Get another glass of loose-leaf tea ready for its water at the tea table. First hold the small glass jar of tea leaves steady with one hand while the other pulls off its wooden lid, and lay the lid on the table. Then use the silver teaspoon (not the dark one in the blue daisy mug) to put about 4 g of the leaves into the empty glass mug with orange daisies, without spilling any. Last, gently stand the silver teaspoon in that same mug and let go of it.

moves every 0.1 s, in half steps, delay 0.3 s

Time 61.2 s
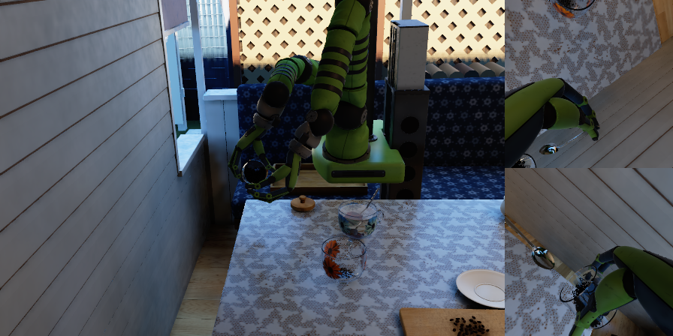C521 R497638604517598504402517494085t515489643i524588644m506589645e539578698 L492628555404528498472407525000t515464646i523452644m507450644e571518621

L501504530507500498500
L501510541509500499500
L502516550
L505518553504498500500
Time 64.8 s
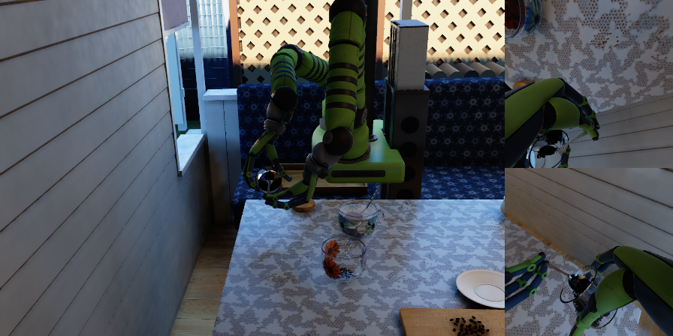C521 R510640589525591468404520481083t514490644i524588644m506589645e531569708 L506639559405530513468408476000t516464646i523452644m507450644e565525608

R545504449471492493500 L545490444e503520469
R543504448472490494500 L547490445
R546506447474490495500 L547492443
R544504446476490495500 L547492443
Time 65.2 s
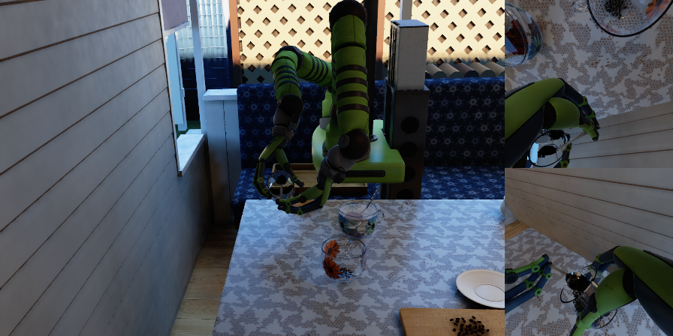C521 R518641578531583453406520472083t514490644i524588644m506589645e531571707 L514638548405529513468408476000t516464646i523452644m507450644e565528604

R544502446476490495500 L545492444
R542502445476490495500 L547490445
R545502444476490495500 L545490444
R545502444478490496500 L547490443
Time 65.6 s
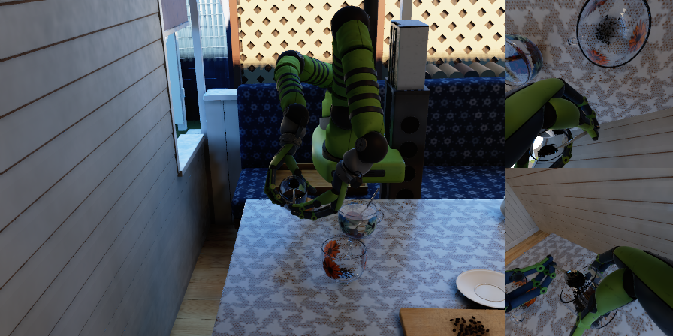C521 R526642567537574444409518463083t514490644i524588644m506589645e533576703 L522637538405529513468408476000t516464646i523452644m507450644e565532598

R545500444480490497500 L547492445
R543500444481490495500 L547492445
R545500444482490495500 L545490444
R542500445482490495500 L545490444
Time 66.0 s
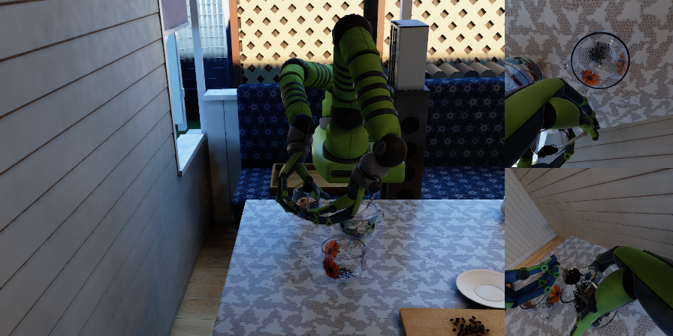C521 R534642556543565437412515455083t514490644i524588644m506589645e536582698 L531635527405530513468408476000t516464646i523452644m507450644e565537592

R541498449484490498500 L543492444
R534500455486492497500t503530504 L541494443
R525498469490494498500 L533498440497500501500
R515498484 L525502439
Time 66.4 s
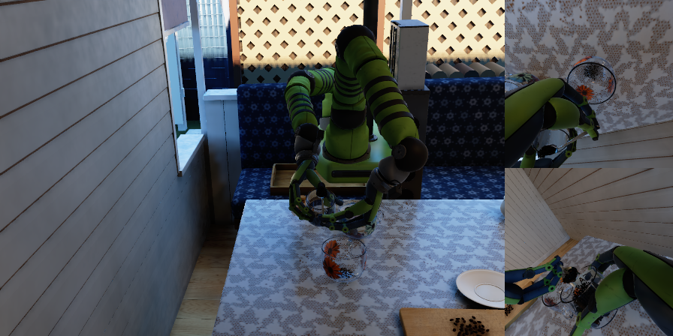C521 R542642546549557434415512448083t514490644i524588644m506589645e542593691 L538634517405529513468408476000t516464646i523452644m507450644e567543586

R506496496 L520506437496500500500
R504498501 L518508436496498500500
R503498503498500499500 L518508436494498500500
Rt501531506 L515508439491498501500
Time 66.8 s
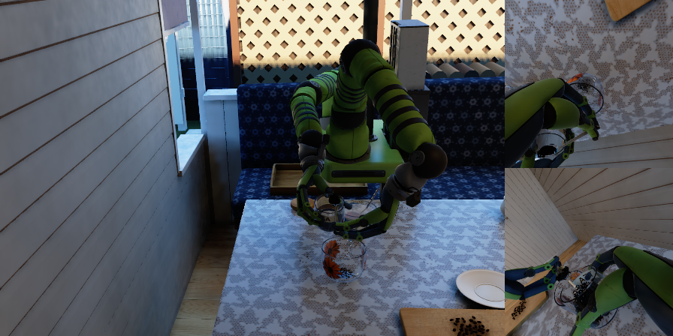C521 R545642541551553433417510445085t514489643i524588644m506589645e546600688 L543635505405529513468408477000t516464646i523452644m507450644e568552578

L513506449484500503500
L509504460475500503500
L505500474463500503500
L502498488454498504500
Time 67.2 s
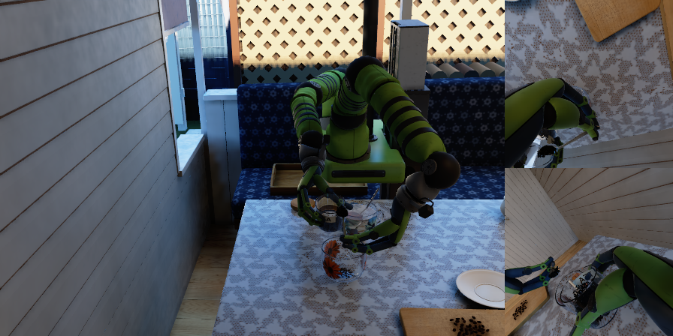C521 R546642540551553432417510445084t514490644i524588644m506589645e546600688 L546637494405530511468407482000t516464646i523452644m507450644e571562573

L501496496447498504500
L502496501445498503500
L501494503443500504500
L501492509441500503500
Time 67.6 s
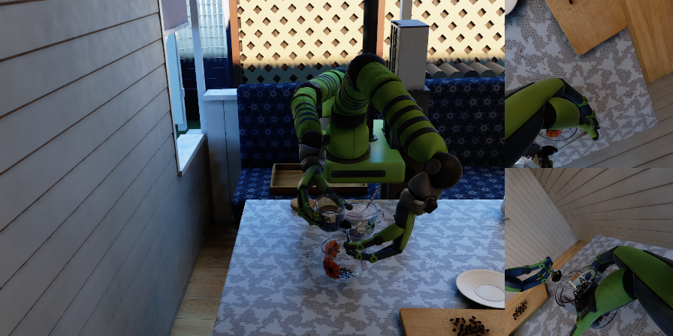C521 R545642541551553432417510445083t514490644i524588644m506589645e546600688 L546637489404529503471404507000t516464646i523452644m507451644e571555576

L503488516441500503500
L503486527439500503500
L504482534438500504500
L502482539437500504500
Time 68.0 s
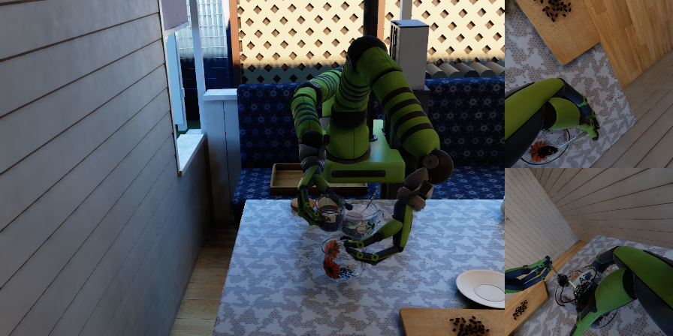C521 R546642541551553432417510445083t514490644i524588644m506589645e546600688 L546636490404526493474413541000t516464646i523452644m507451644e573546583

L504480544437500504500t502482498i497512494m499507496
L505480549437498504500
L504478551437498504500
L506478547438500504500
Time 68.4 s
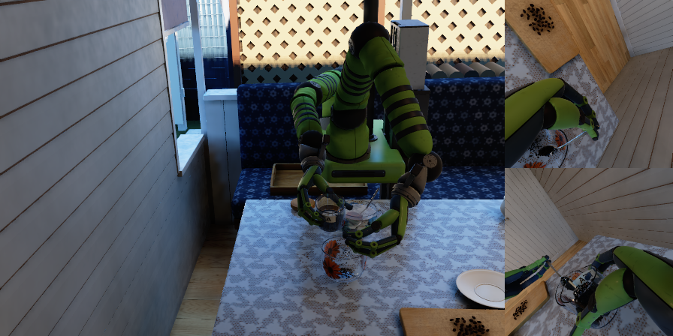C521 R546642541551553432417510445083t514490644i524588644m506589645e546600688 L547632496403519485476434571000t515464646i523452644m506451644e576539589

L503482537452500503500
R501498503 L503488527467500502500
L501492515482500502500
hold
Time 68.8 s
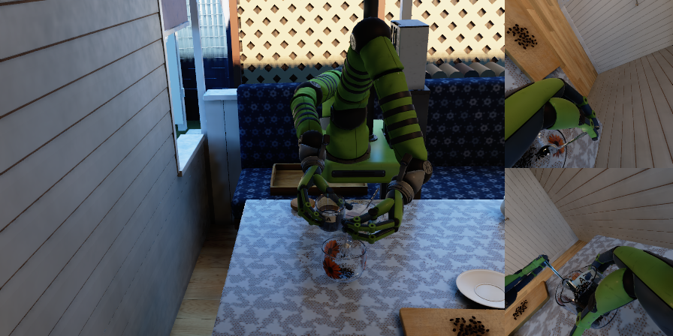C521 R546642541551553432417510445083t514490644i524588644m506589645e546600688 L548629503403509479477463590000t515464646i523452644m506450644e577538590

hold
hold
hold
hold
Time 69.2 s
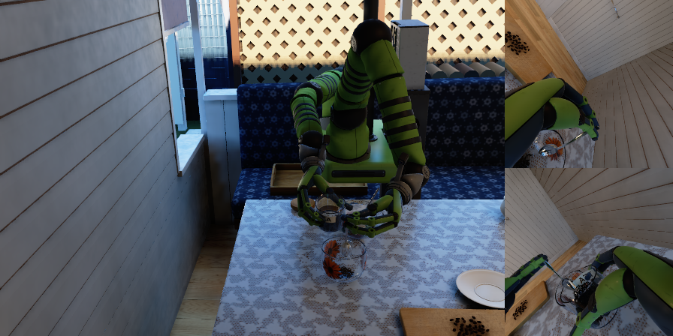C521 R546642540551553432417510445083t514490644i524588644m506589645e547600688 L548628505403507478477470593000t515464646i523452644m506450644e577539589

R500496504
R502494505
hold
R502496505
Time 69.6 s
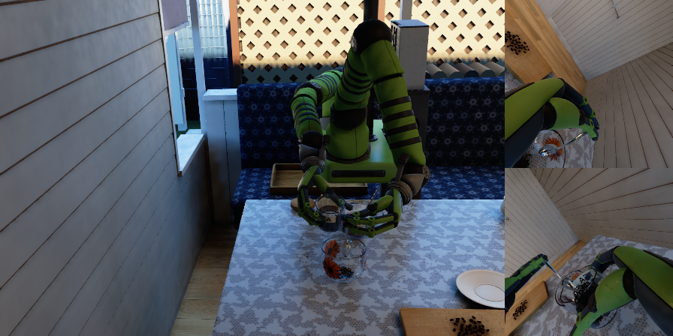C521 R546642540551553432417510445083t514490644i524588644m506589645e547600688 L548628505403507478477470593000t515464646i523452644m506450644e577539589

hold
hold
hold
R495496513504502501500 L501494496507500498500
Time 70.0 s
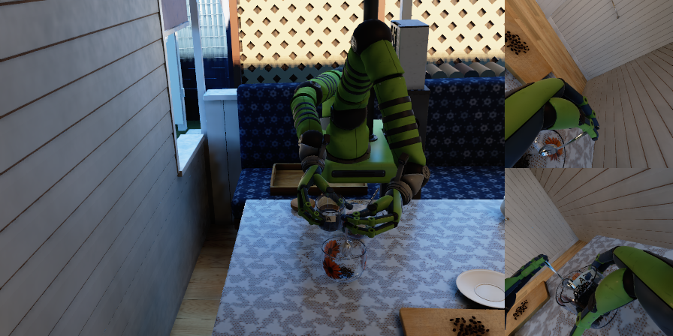C521 R546642541551553432417510445083t514490644i524588644m506589645e546600688 L548628505403507478477470593000t515464646i523452644m506450644e577539589

R487494523510504502500 L501490487518500498500
R473490543516506502500 L497484473535500498500
R463490559525510503500 L495482462550500498500
R452488570528512504500 L496478456559500497500
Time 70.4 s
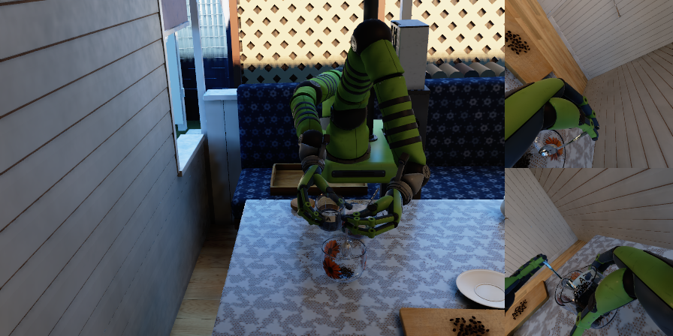C521 R544642542550555433416511446083t514490644i524588644m506589645e545598689 L548627504403508478477466591000t515464646i523452644m506450644e577538590

R451488573532512506500 L496476456562500494500
R447488576534512506500 L491476462562500494500
R447488578536512507500 L485478473560498493500
R444488579536512507500e490456522 L478480491556498493500
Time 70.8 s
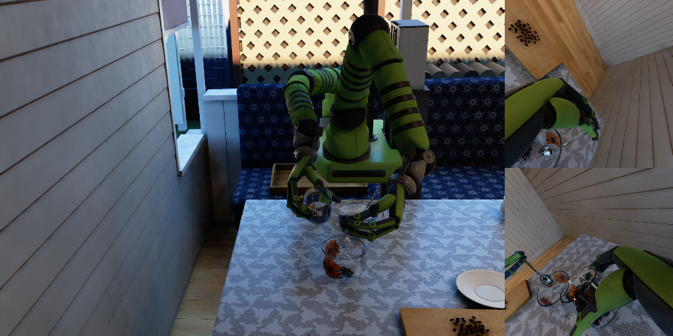C521 R536641553545566439413517455083t514490644i524588644m506589645e538587695 L546625497403516484477438575000t515464646i523452644m506450644e576535593

R445486577536512507500e496462516 L469482508552498494500
R446486576536512507500e498472510 L457488533542498497500
R446488574537510510500 L442494557533500498500
R446490569536508512500 L429500580523500500500
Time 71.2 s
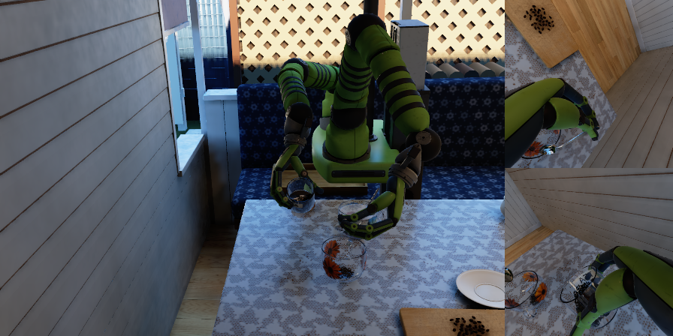C521 R526640568537579452409522466083t514490644i524588644m506589645e535578700 L543622494404525491474417549000t515464646i523452644m506450644e573535593

R447488567534508511500 L419504595515500499500
R447490566534508511500 L414506602511500500500
R447490566534508511500 L413508606511502500500
R450490564534506511500 L413508606511502500500
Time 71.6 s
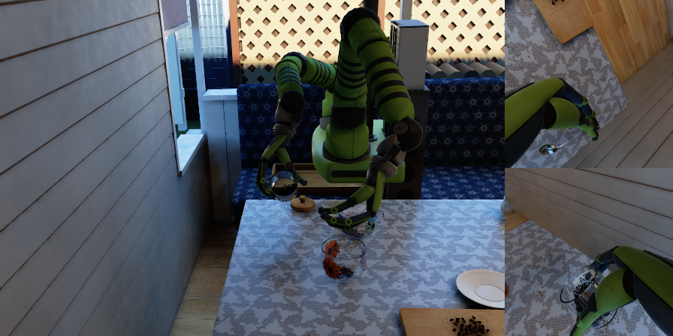C521 R516639581530590468406523477083t514490644i524588644m506589645e535575702 L531622507404527495473410534000t515464646i523452644m506450644e570530600

R450490564534506511500 L413508606511500500500
R451492563532506510500 L415506607509500499500
R454492559530508511500 L417508605509500499500
R464494549524506509500 L424508599507502498500
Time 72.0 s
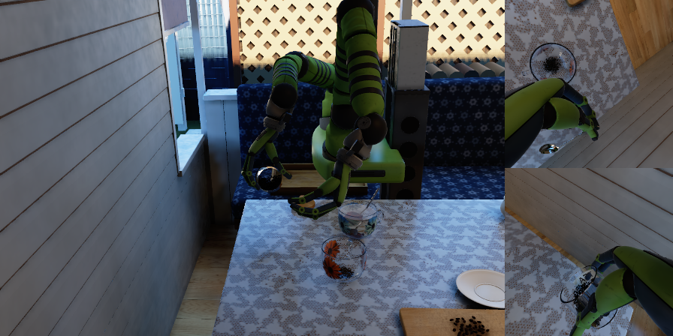C521 R506638594523596487403521486083t514490644i524588644m506589645e536575701 L515624526404528496472408528000t515464646i523452644m506450644e570523610

R476494534517504506500 L430510593
R487496518509502504500 L441512589504502500500
L451514584504500500500
L466514579506500500500
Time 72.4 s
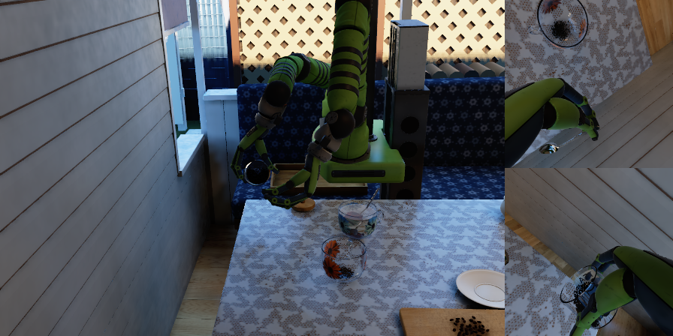C521 R498638603518598502402518493083t514490644i524588644m506589645e537577699 L500626544404529498472407525000t515464646i523452644m506450644e571519618

L479514573506500500500
L492516567506500500500
L501518560
L505520555503502499500
